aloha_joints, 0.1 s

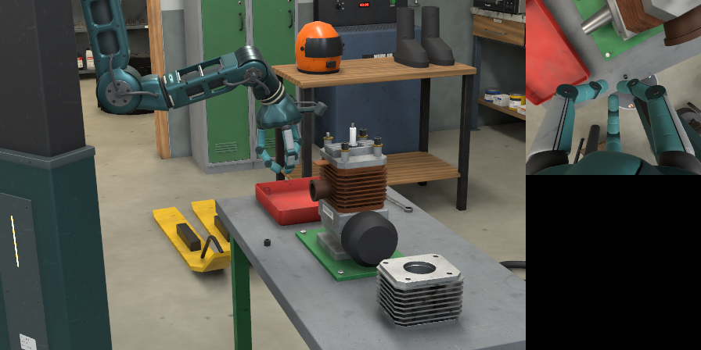R joints 49 0 106 25 -71 135, 347 -254 168, 2 -10 -99, -99 11 -3, 16, tips 0 -18 151, 13 8 151, -14 8 150. Torso joints 828. Base. Camera -1030 -1163 664, 78 55 -30, 57 -82 -3
[0.856, -0.009, 1.844, 0.431, -1.235, 2.348, 0.11, 0.000, -0.018, 0.151, 0.013, 0.008, 0.151, -0.014, 0.008, 0.150, 0.828, 0.000, 0.000, 0.000]

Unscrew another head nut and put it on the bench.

[0.844, 0.104, 1.865, 0.399, -1.358, 2.422, 0.12, 0.000, -0.019, 0.152, 0.017, 0.010, 0.153, -0.017, 0.010, 0.152, 0.828, 0.000, 0.000, 0.000]
